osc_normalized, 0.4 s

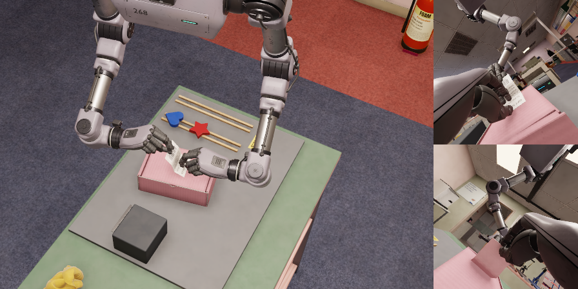R 112 11 161, -1 84 -54, -11 53 84, 0, tips 17 42 122, 21 53 126, 5 51 125, -12 43 55, -28 40 51. L 111 72 105, 0 -74 -68, 0 68 -74, 9, tips 15 -37 124, 22 -61 125, 5 -61 125, -11 -40 66, -27 -37 59. Base. Camera 1208 355 1595, -62 -11 -77, -25 97 6

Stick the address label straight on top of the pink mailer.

[-0.002, 0.042, 0.163, 0.000, 0.000, 0.000, 1.00, 0.000, 0.000, 0.000, 0.000, 0.000, 0.000, 0.000, 0.000, 0.000, 0.000, 0.000, 0.000, 0.000, 0.000, 0.000, 0.000, 0.000, 0.000, 0.000, 0.000, 0.000, 0.64, 0.004, 0.024, 0.005, 0.000, 0.000, 0.000, 0.000, 0.000, 0.000, 0.000, 0.000, 0.000, 0.000, 0.000, 0.000, 0.000, 0.000, 0.000]
